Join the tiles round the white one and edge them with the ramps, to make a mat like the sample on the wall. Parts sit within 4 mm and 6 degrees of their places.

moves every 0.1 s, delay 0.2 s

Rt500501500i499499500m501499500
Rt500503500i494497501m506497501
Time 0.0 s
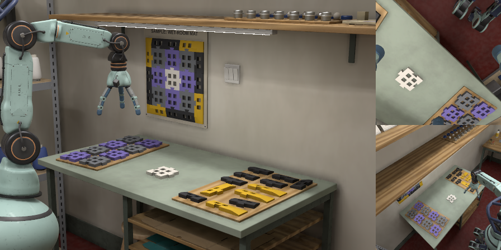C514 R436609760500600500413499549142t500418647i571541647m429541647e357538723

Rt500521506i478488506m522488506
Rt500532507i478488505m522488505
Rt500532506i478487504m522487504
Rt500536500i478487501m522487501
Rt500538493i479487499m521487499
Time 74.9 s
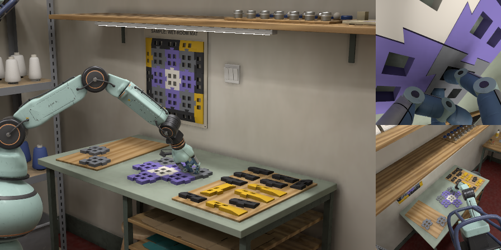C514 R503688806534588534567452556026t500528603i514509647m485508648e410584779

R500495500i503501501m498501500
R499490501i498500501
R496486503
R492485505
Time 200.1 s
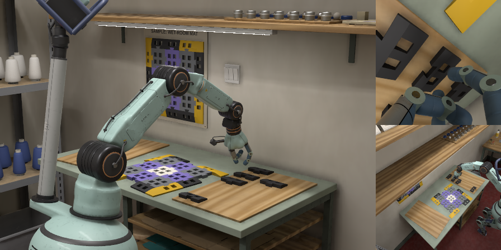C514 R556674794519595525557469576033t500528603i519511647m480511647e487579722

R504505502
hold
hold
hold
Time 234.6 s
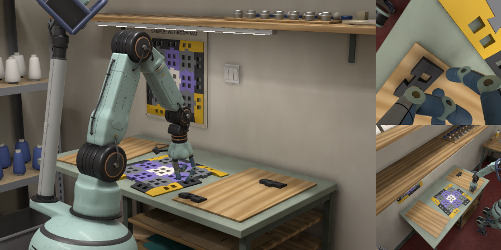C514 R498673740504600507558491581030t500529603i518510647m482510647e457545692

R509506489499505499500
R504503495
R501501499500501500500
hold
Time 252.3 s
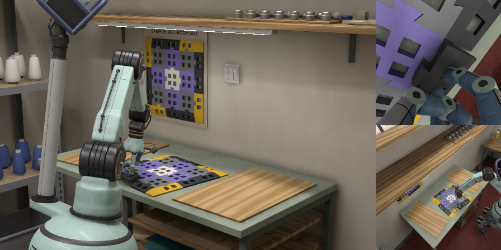C514 R441682787482598487427479435023t500528603i514506647m487506647e448563729

R500507500
R500507500
R500506500
R500505500
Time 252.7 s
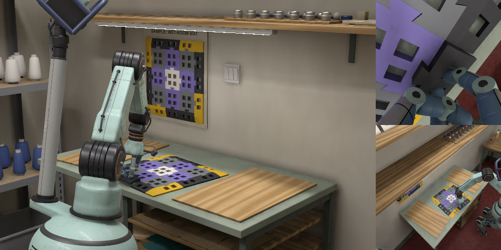C514 R441685787482597487428478435023t500529603i514506647m487506647e448565730

R500505500
R500504500
hold
hold
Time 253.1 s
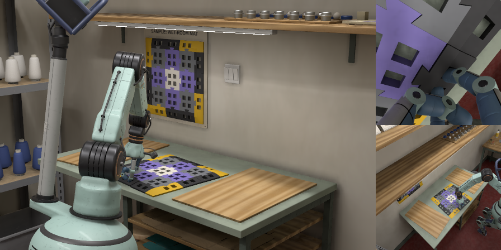C514 R441687787482597487428478435023t500528603i514506647m487506647e448566731

R500500500
hold
Ri506503500m494504500
Ri509505500m491505500
Ri508505499m492505499
Ri506504500m494503500
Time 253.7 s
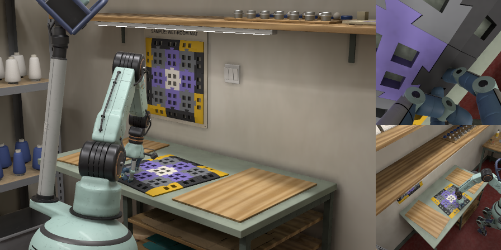C514 R441687787482598487428478435025t500529603i516507647m485507647e448566731

Ri500501500m500501500
Ri497499501m502500501
Ri495498502m504499502
Ri497499501m503499501
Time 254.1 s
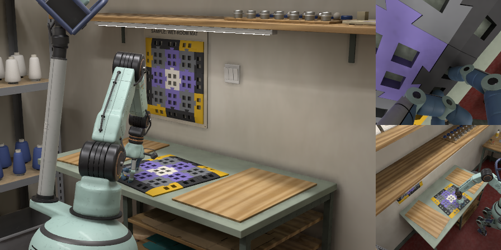C514 R441687787482598487428478435033t500529603i520511647m480511647e448566731

Ri499500500m501500500
hold
Ri501501499
Rm499500499
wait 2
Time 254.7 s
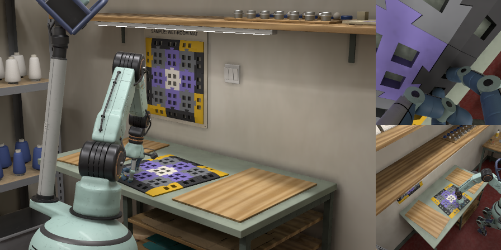C514 R441687787482597487428478435030t500529603i518510647m482510647e448566731

R500497500
R500492500
R500487501
R500485501
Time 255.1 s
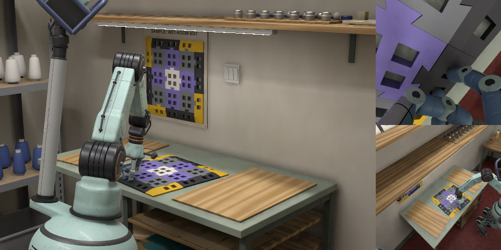C514 R441686787482597487428478435031t500529603i518511647m482510646e448565731

R500487500
R500491499
R500496500
R500499500
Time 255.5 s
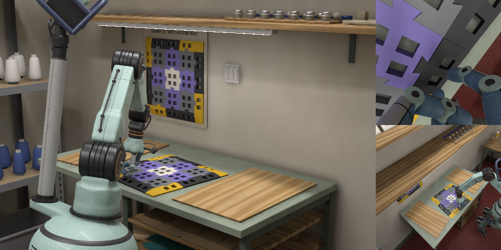C514 R441681787482598487428478435031t500528603i518511647m482510646e448563728

hold
hold
R500496499t500471534i505503500m495503500
R500491498t500440543i515509500m485509500
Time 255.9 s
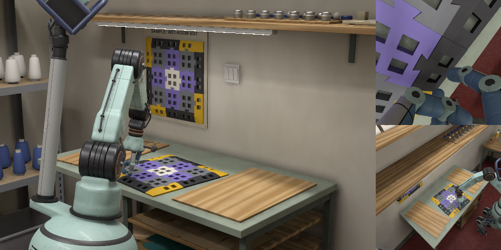C514 R441680787482598487428478435031t500529603i518511647m482510646e448563728

R500485497t500432536i524514500m475515500
R500481496t500438515i531518500m469518500
R499476495t500447503i534519500m466520500
R499470493t500460501i530517500m471517500
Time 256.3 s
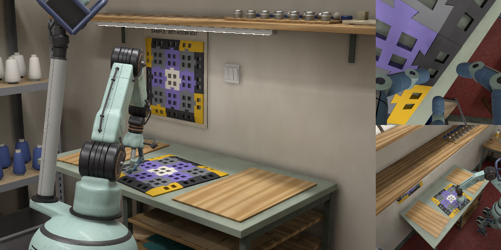C514 R441674786482598488428478434071t500461647i540523647m460523647e447559724

R499463492i521512499m479512499
R499458491t500490499
R499462492t500494498
R500470493t500496499
